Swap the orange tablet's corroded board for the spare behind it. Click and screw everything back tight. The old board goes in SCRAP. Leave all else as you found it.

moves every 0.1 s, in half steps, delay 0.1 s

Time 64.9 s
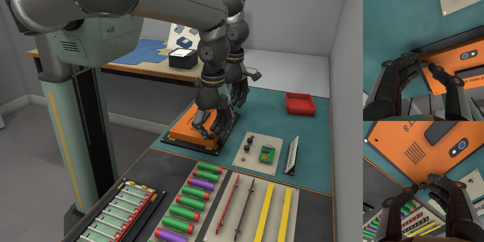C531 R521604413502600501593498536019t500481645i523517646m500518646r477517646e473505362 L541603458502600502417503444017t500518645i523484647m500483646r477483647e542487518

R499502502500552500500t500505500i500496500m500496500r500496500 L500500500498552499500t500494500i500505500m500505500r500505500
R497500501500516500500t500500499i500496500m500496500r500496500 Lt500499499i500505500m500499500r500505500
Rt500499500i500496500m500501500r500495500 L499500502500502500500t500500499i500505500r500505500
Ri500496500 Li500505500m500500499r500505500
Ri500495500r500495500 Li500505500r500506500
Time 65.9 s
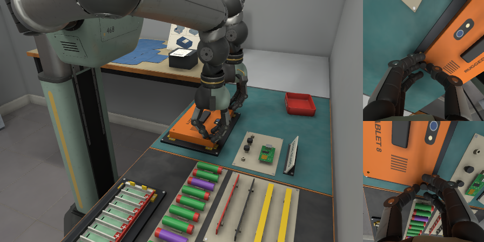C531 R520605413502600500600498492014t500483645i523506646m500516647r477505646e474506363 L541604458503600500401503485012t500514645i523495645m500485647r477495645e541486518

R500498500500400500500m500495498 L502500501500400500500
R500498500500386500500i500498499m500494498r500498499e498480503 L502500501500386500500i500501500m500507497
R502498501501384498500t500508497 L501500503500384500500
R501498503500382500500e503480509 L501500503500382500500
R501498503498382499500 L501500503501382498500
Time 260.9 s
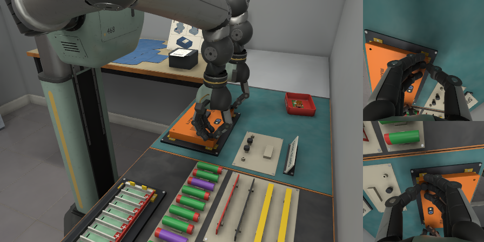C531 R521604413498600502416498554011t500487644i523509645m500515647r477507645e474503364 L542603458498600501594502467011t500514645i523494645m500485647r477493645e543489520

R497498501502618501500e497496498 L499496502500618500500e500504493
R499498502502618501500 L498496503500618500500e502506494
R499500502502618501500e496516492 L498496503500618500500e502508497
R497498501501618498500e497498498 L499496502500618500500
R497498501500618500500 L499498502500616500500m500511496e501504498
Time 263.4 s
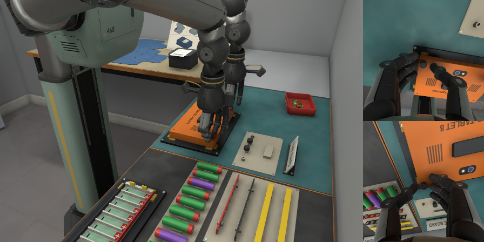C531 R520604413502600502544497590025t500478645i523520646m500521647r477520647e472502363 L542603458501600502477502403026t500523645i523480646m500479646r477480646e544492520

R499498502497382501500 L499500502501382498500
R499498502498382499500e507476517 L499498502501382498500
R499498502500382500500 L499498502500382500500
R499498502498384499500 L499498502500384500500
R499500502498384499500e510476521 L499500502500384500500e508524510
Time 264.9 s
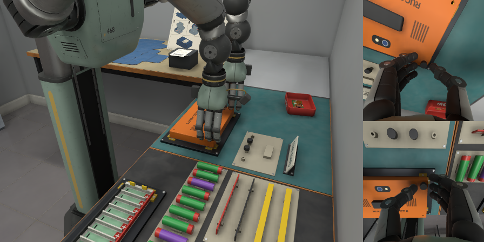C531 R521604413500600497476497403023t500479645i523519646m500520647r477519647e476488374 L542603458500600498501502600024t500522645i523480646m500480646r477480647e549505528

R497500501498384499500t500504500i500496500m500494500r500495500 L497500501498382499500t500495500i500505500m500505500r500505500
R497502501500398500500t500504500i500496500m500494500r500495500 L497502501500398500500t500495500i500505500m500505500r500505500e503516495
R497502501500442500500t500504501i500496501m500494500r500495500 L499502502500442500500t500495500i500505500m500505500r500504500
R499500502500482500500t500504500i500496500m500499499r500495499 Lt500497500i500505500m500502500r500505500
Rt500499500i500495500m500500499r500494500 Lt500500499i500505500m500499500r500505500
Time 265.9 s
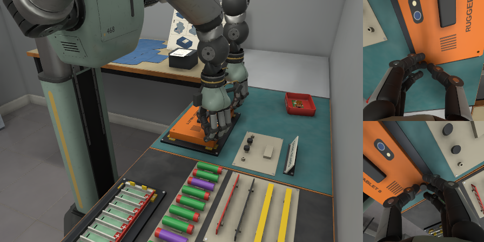C531 R521605413502600498555497416015t500483645i523506647m500515647r477505647e475487374 L542603458502600498428503569014t500517645i523495647m500485647r477494647e549506528

Rt500510496i500498498m500494498r500497498 Lt500490496i500502498m500506498r500502498
L498498499t500491497
Rt500508497i500498499m500493498 Lm500507498
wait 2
R498498499500550500500 L498498499500550500500
R498498499500600500500 L498498499500600500500e496484495
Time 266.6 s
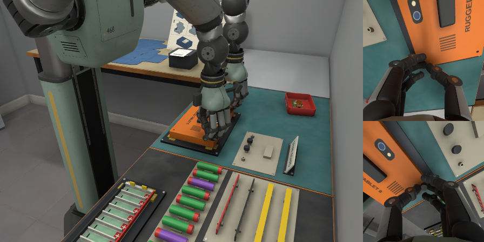C531 R520605413502600498555497416011t500486644i523504645m500515647r477502645e476487374 L542603459502600498428503569011t500514644i523497645m500486647r477496645e549506528

R498498499502618501500m500492497 L498498499500616500500i500501500
R498498499502618501500i500499500 L498498499500616500500
R498498499500616500500 L498498499500618500500r500501500e494480491
R498498499500618500500 L498498499500620500500
R498498499503618499500e499522487 L498498499500618500500m500508497e492478487
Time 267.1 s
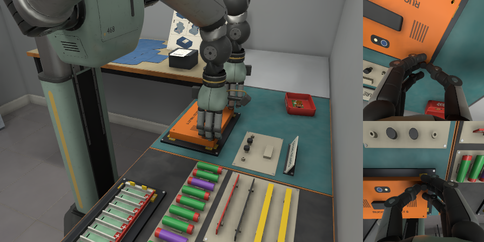C531 R521605413499600498456497410011t500486644i523503645m500515647r477502645e476494370 L542603459500600498523502597011t500514644i523497645m500486647r477496645e548501527

R498498499503616499500r500499500 L498500499500616500500t500492497
R497498498502618501500 L497498498500618500500
R497498498502618501500 L497498498500616500500e489476480
R497498501500618500500 L498498499499618502500
R497496501500616500500e498518492 L497498501500618500500
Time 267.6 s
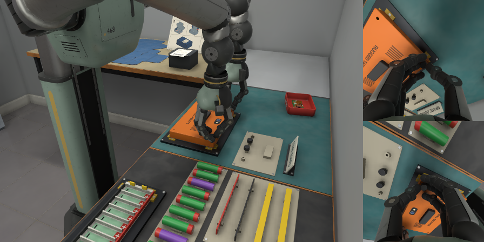C531 R521605413498600500400498501011t500486644i523503645m500515647r477501645e475501366 L542603458498600499598502522010t500513644i523497645m500486647r477497645e546495524

R497498501502616501500 L497498501500618500500
R497498501502618501500 L497498501500618500500e485472473
R497496501502618501500e495506494 L497498501500616500500e492486480
R497498501501618498500e495496497 L497498501500618500500e496498488
R497498501500618500500 L496500502500618500500m500510497e502508494
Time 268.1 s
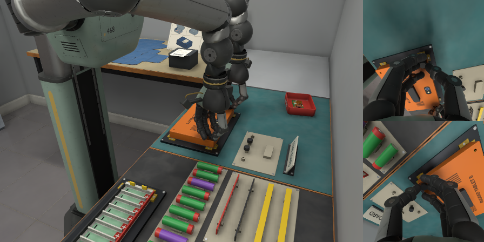C531 R521605413499600503457497590011t500486644i523503645m500515647r477501645e473505363 L542603458499600502562503422010t500512644i523497645m500485647r477497645e542488519

R497496501502618501500 L498498503500618500500t500494498
R499498502503618499500e498500499 L499500502500616500500e503506499
R499498502503618499500 L499500502500618500500i500501500
R499496502502618501500e502504501 L499500502500618500500
R499498502502618501500e504494505 L499500502500618500500
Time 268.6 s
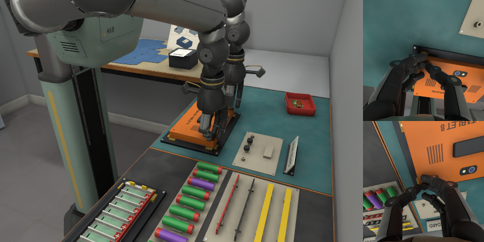C531 R520605413502600502563497578011t500487644i523503645m500515647r477501645e472506361 L541603458501600502456503410010t500512644i523498645m500485648r477497645e542488518

R499498502500618500500m500491497e507492507 L501498503500618500500e499498502
R501496503500610500500t500505499m500493498 L501498503500610500500t500495498m500508497r500501500
R502498501500568500500t500502499m500498499 L502500501500568500500t500498499m500502499
Rt500500499m500501500 L500500500500522500500t500500499i500499500m500499500r500499500
Rt500500499i500501500r500501500 Lt500500499
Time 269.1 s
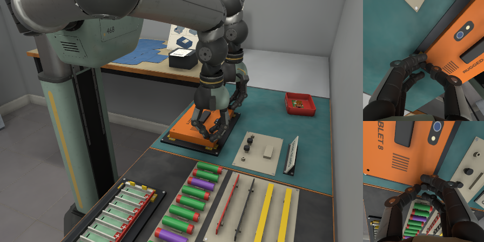C531 R520605413503600500600497494012t500486645i523503645m500515647r477501645e473507362 L541603458503600501401503484010t500513645i523498645m500486647r477498645e541485517

R500498500500500500500t500500499i500502500m500501500r500502500 Lt500501500i500498500m500499500r500498500
Rt500499500m500502500 Li500498500m500498500r500498500
Rt500498500i500504500m500504500r500504500 Lt500503500i500496500m500496500r500496500
Rt500493500i500510501m500507500r500510501 Lt500507500i500490501m500494500r500490501
R497496501500478500500t500491500i500514502r500515502 L500498500500478500500t500511500i500485501m500494499r500486501
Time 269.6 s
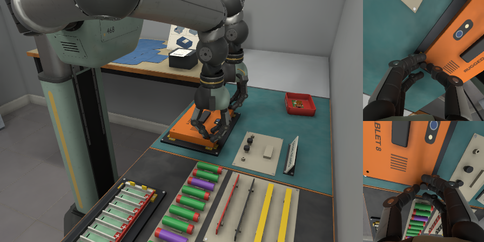C531 R521605413503600500600497492017t500483644i523505645m500518647r477503645e473507362 L541603458503600501401503485015t500515644i523496644m500483648r477495644e541485517

R497494501500430500500t500494501m500503500r500514502e499486504 L499496502500432500500t500507500i500487501m500498499r500488501
R499496502498396499500t500498501i500507501m500499500 L497496501500396500500t500503500i500492501r500492501
R498498503498386499500t500501500i500504500e499482504 L497498501500384500500t500499500i500496501m500501500
R499498502498382499500i500502500r500502500 L499498502501382498500
R497498501498382499500e502480508 L499498502501382498500m500501500
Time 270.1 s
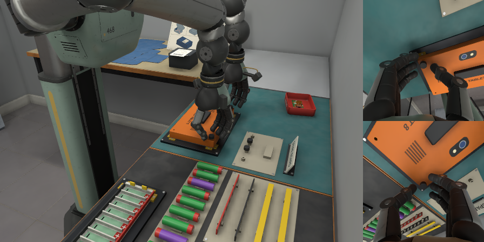C531 R521604413503600501583497556028t500476645i523519646m500522647r477519647e473503362 L542603458501600502432502426027t500524644i523481646m500479647r477480646e543490519

R497498501497382501500 L498498499498382499500
R499498502497382501500 L497500501498384499500
R499498502500382500500e506478516 L499500502501384498500e510526507
R499500502500384500500 L499498502501384498500
R499498502498382499500 L499498502500382500500
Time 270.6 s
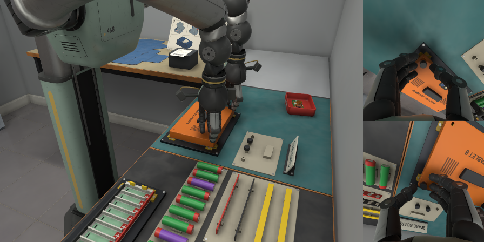C531 R521604413500600503485497599026t500477645i523520646m500521647r477520647e473497365 L542603458499600502536502407026t500522644i523480646m500479647r477480646e546497522

R499498502498382499500e510476521 L499500502500382500500e508524513
R499498502498384499500 L499500502500384500500
R497498501498384499500 L497498501500384500500
R497500501498384499500 L497498501500384500500e501506506
R499498502498382499500e508492513 L499498502501382498500e498496503
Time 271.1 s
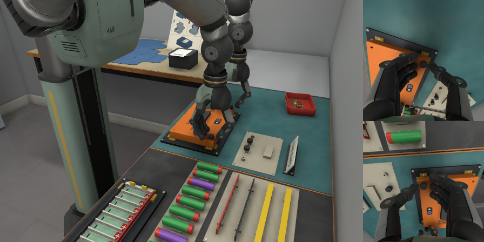C531 R521604413498600501405498530026t500477645i523520646m500521647r477520647e475491370 L542603458497600500600503492026t500522644i523480646m500479647r477480646e549504526

R499498502498382499500 L497498501501382498500
R497500501498380499500e505504503 L497500501500380500500e504518508
R496498502498382499500 L499500502500382500500e499496502
R496498502500382500500e501506498 L497498501500382500500
R499498502498382499500t500503500i500497500m500496500r500497500 L497496501498382499500t500498500i500503500m500503500r500502500
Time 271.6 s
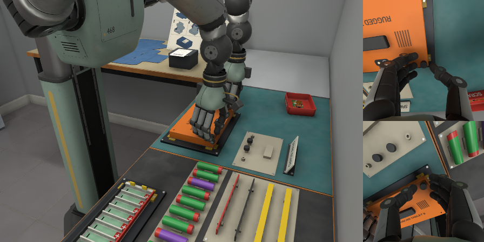C531 R521604413499600498431498427026t500477645i523520646m500521647r477520647e476489373 L542603458499600498550502586026t500522644i523480646m500479647r477480646e549504528

R498500499498382499500t500505500i500496500m500494500r500495500 L497498501501382498500t500496500i500504500m500505500r500504500e501500498
R499498502498382499500i500496500m500494500r500495500 L497500501500382500500i500504500m500505500e497488491
R497500501498384499500t500505500i500495500m500494500r500495500 L497502501500384500500t500496500i500504500m500505500r500504500
R497502501498406499500t500505500i500496500m500494500r500495500 L497502501500406500500t500496500i500504500m500505500r500504500
R499502502500452500500i500495500m500499499r500495500 L499500502500452500500t500496501i500504501m500505500r500504501
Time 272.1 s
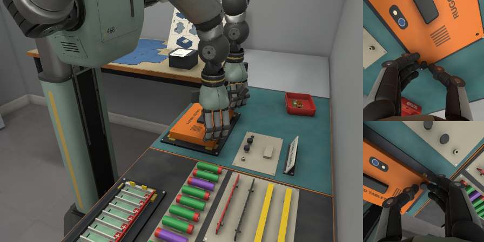C531 R520604413501600498536497407016t500482645i523516646m500515647r477515647e476485375 L542603458501600498444502583017t500519644i523484646m500484647r477484646e549505528

Rt500502500i500495500r500495500 L499500502t500496500i500505500m500506499r500504500
Rt500499500i500495500r500495500 Lt500501500i500505500m500500499r500505500
Ri500495500r500495500 Li500506500r500505500
Ri500495500m500499500r500495500 Li500505500r500505500
Rt500501500i500500499r500499500 Li500505500r500505500
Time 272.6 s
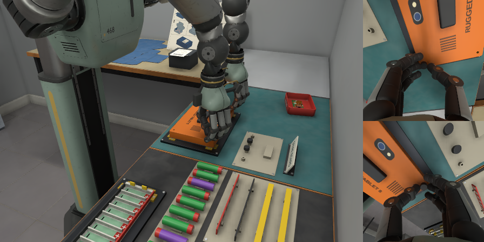C531 R520605413502600498555498416014t500483645i523509647m500515647r477508647e476484376 L542603458502600498428502569014t500517645i523491647m500486647r477490647e549507528

Rt500505499i500500499m500498499r500499499 Lt500499500i500501500r500501500
R497498501500502500500t500508497i500498499m500496498r500498498e503512492 L497498501501502498500t500495499i500502499m500503500r500501499
R498498499500526500500t500509496i500497499m500494498r500496498e503528482 L499498502500524500500t500491497i500503498m500504499r500502498
R498498499500570500500 L499500502500568500500t500491497m500505498r500503498e497486501
R500498500500602500500t500508497i500498499m500494498 L500500500500602500500t500491497i500503499m500507498r500503499
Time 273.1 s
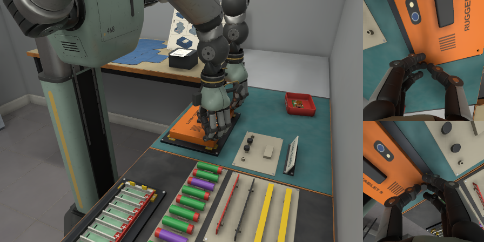C531 R520605413501600498548498412012t500486644i523505645m500515646r477504645e476487374 L542603458502600498434502575012t500515644i523496646m500486647r477494646e549506527

R500498500500614500500 L500498500500614500500t500493497i500502499
R499498497500616500500 L500498500499616502500e495480497
R499498497502616501500m500493498 L499498497499616502500
R498498499502618501500 L499498497500618500500i500501500m500508497
R497498498500620500500 L499498497498620499500e491476484
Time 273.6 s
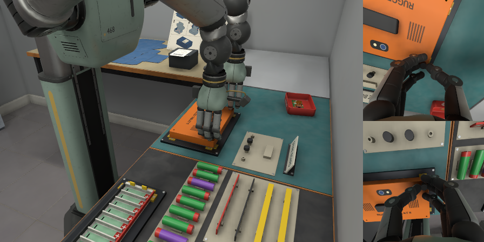C531 R521605413499600498448498415011t500486644i523504645m500515647r477502645e476494370 L542604459499600498531502595011t500514644i523499645m500486647r477497645e548501527

R497498498500618500500 L498498499498618499500
R497498498502616501500e498522489 L498498499500618500500t500493498
R497498498502618501500e497510493 L498498499500618500500
R496498499500618500500 L498498499500618500500
R496498499500618500500 L497498498500618500500e488476475
